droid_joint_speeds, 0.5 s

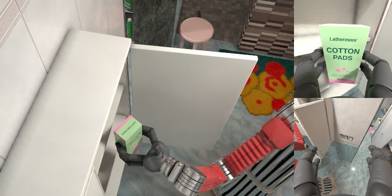R joints 80 44 -21 132 -80 85 -68, 347 -94 418, 42 77 -48, 90 -43 10, 126, tips 18 -74 147, 18 74 147, -18 74 147, -18 -74 147. L joints 6 27 85 121 -116 88 -121, 279 702 215, 94 30 -15, 31 -95 0, 68, tips 18 43 147, 18 -41 147, -18 -42 146, -18 43 147. Torso joints 747. Camera -82 886 1093, 44 -31 -84, -55 -84 2

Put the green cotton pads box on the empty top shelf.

[0.00, 0.00, 0.00, 0.00, 0.00, 0.00, 0.00, 0.00, 0.000, 0.000, 0.000, 0.000, 0.000, 0.000, 0.000, 0.000, 0.000, 0.000, 0.000, 0.000, 0.08, 0.44, -0.14, 0.02, -0.10, 0.11, 0.46, 0.58, 0.000, 0.000, 0.000, 0.000, 0.000, 0.000, 0.000, 0.000, 0.000, 0.000, 0.000, 0.000, 0.001]
